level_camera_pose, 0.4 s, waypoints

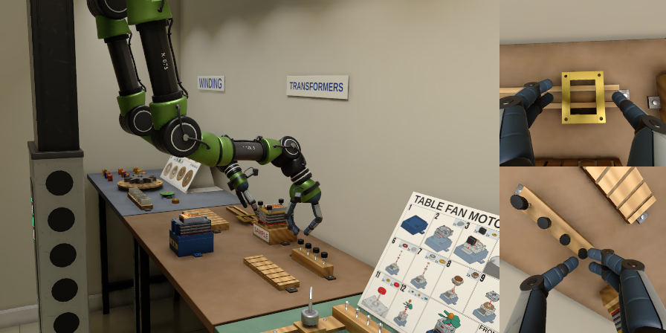R 159 426 1372, -5 100 1, -96 -5 28, 13, tips 0 -15 144, 12 15 146, -12 15 145. L 15 465 1772, 42 88 22, 34 7 -94, 88, tips 0 53 146, 12 -52 146, -12 -52 146. Base. Camera 1340, 0 17 98, 100 -2 0
R540607593495600501404495528013t500500500i500500500m500500500 L504616693542588522534507406088t500500500i500500500m500500500 B500500500

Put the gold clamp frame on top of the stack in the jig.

R540607593495600501404495528018t500497502i500502501m500502501
